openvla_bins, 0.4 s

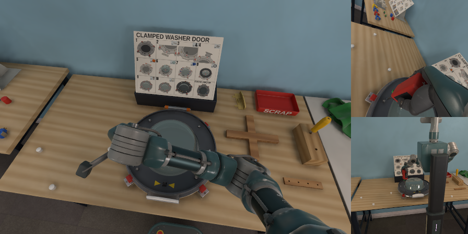R -164 104 565, 2 56 83, -58 -67 47, 35, tips 24 22 124, 21 73 126, 3 70 125, -12 65 121, -27 88 110. Base. Camera 1605, 0 -57 -82

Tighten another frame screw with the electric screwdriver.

127 135 138 128 125 127 53 128 128 128 128 128 128 128 128 128 128 128 128 128 128 128 128 128 128
